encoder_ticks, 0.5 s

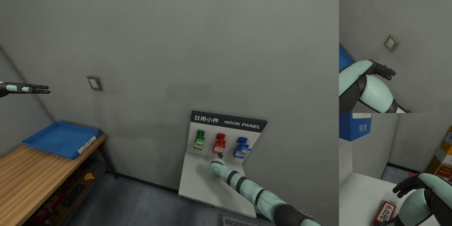R joints 45 20 -65 54 49 -109 -160, 519 -247 45, 46 -12 -88, -25 -97 0, 60, tips 12 3 105, 18 76 105, 3 75 105. L joints -49 69 88 122 128 -73 114, 279 467 624, 67 -70 -26, -63 -72 30, 81, tips 13 10 103, 18 -89 104, 3 -89 105. Torso joints 400. Base. Camera 82 25 750, 80 21 -57, 26 -97 0
2559,2271,1312,2666,2600,808,232,60,12,3,105,18,76,105,3,75,105,1490,2835,3055,3435,3503,1221,3349,81,13,10,103,18,-89,104,3,-89,105,400,0,0,2048

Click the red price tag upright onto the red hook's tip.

2574,2218,1278,2530,2564,931,185,45,13,11,105,18,69,105,3,70,105,1489,2835,3056,3436,3503,1221,3351,81,13,10,103,18,-89,104,3,-89,105,400,0,0,2048
